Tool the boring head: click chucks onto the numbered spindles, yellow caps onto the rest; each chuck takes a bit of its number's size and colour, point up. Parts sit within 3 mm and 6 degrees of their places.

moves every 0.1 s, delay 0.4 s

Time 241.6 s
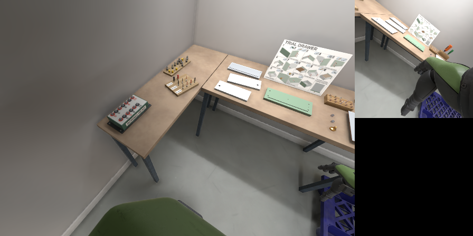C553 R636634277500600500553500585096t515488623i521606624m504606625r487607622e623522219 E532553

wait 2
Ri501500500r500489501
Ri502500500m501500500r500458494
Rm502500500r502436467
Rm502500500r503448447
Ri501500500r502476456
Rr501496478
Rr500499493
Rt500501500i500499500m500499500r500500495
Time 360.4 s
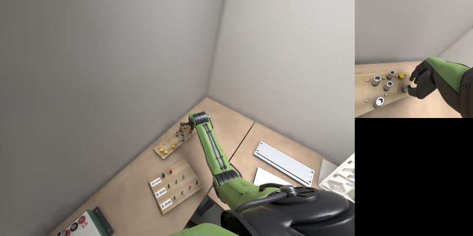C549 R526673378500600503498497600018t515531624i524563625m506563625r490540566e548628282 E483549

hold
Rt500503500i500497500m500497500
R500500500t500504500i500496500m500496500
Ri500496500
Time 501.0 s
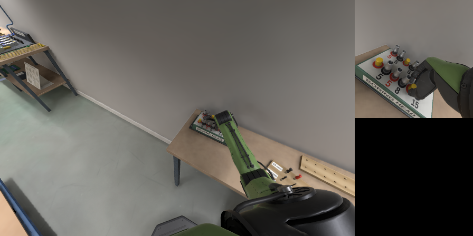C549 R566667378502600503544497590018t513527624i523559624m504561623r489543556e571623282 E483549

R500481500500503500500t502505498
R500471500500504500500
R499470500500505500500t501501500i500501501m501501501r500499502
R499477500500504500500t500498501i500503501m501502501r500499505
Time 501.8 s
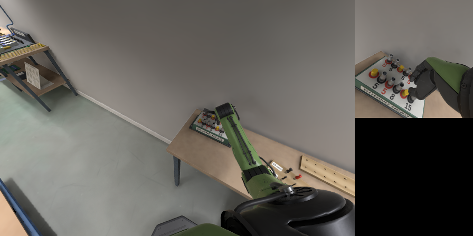C549 R565653378501600503551497586017t515530624i523561625m505562624r489542559e573621285 E483549

Ri500501500
hold
hold
hold
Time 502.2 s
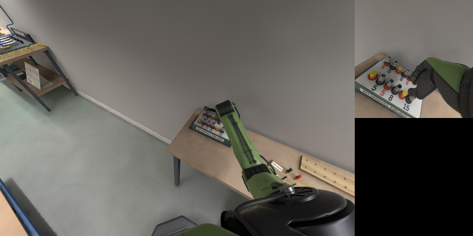C549 R566652378502600503551497586020t515529624i523564625m506564625r490540565e573621285 E483549

hold
Rt500499501i500502501
Rt500490502i499512503m499492494
Rt500476502i497526502m499481477
Rt501467500i496534499m499480461
Rt501468497i494529496m501489459
Ri494517496m501497475
Rm501499490
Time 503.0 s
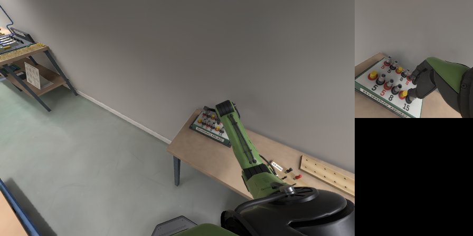C549 R566652378502600503551497586031t514520626i523577628m505555617r491540566e573621285 E483549

Rm500500495
hold
Rt500502501i500498501
R501497499500501500500t500513501i500485502
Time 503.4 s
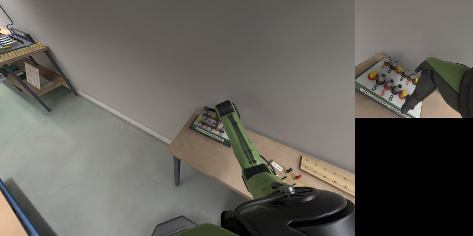C549 R566652378502600503551497586070t515489623i516605624m506543578r491540566e573621285 E483549

R503492497501502500500t500516500i500483499
R506483494502503499500t500513501i500486497
R509475491502505498500i500489487
R510475491502506498500t500501499i501489484
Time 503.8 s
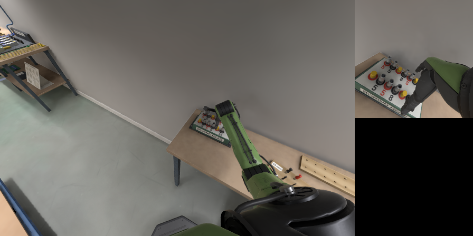C549 R566652378502600503551497586061t515493624i515596626m506543574r491540566e573621285 E483549

R507481493502504499500t500499497i501490487
R504489496501502499500t500503494i501491494
Rt500509487i501490498
Rt500511484i501488500
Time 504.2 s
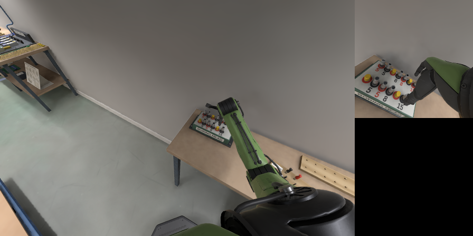C549 R569643375504600506556493582042t515505625i516580614m506543574r491540566e577619285 E483549

Rt501510487i501495500
Rt501509493i501495500
Rt501509497
Rt501511499 B499500497
